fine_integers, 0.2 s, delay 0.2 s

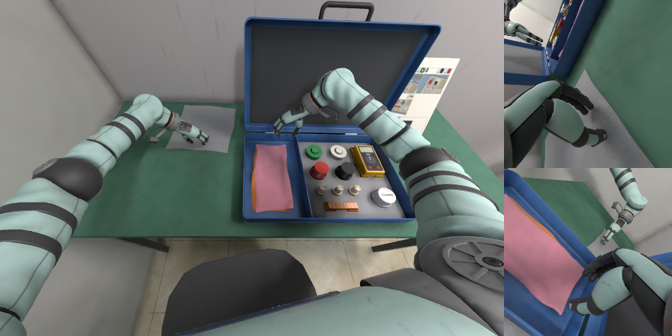R 533 -232 887, 0 0 -100, 20 98 0, 40, tips 13 13 105, 18 66 105, 3 66 105. L 633 94 797, 23 -7 -97, 26 96 -1, 36, tips 13 -15 104, 17 -63 105, 4 -64 105. Base. Head -12 49. Camera 151 -17 1324, 52 -13 -85, -20 -98 3
53325,-23197,88724,-3089,-31222,39,4019,1291,1290,10486,1779,6562,10535,343,6578,10509,63317,9354,79727,3833,28730,-599,3583,1285,-1527,10443,1739,-6318,10518,357,-6422,10505,0,0,0,-2017,8511

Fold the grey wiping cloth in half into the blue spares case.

53331,-23210,88716,-3090,-31221,35,4049,1305,1271,10409,1773,6566,10493,364,6579,10511,63463,9355,79353,3923,28653,-871,3554,1285,-1543,10439,1743,-6244,10517,356,-6439,10507,-7,-15,1,-2023,8508
